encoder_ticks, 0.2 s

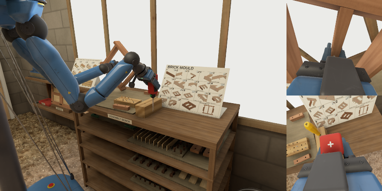R joints 30 17 116 24 -93 -25, 585 -406 199, 70 5 -71, 8 -100 0, 46. L joints -12 25 80 -61 -30 12, 792 168 243, 97 25 0, 17 -67 -72, 22. Torso joints 642. Base. Camera -122 -1107 455, 63 71 -30, 74 -67 -3
2393,2244,3362,2319,988,1767,46,1913,2338,2962,1350,1702,2180,22,642,0,0,2048

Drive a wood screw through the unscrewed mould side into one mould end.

2395,2242,3367,2320,986,1767,37,1907,2325,2984,1351,1695,2042,0,642,0,0,2048
